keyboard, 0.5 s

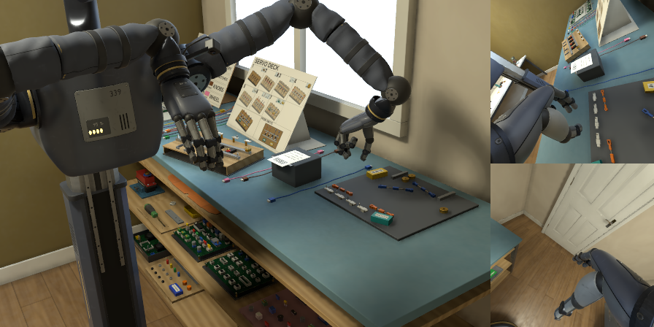R -100 376 936, 0 100 0, 53 0 -85, 96, tips 15 -12 123, 21 106 124, 4 106 125, -13 107 122, -28 104 102. L 272 580 1372, 0 100 0, 84 0 -54, 30, tips 15 -24 124, 24 -70 126, 6 -70 125, -10 -40 66, -21 -39 60. Base. Camera 1544, -2 40 92, 100 5 0

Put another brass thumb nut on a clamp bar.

B 123 0 0.0
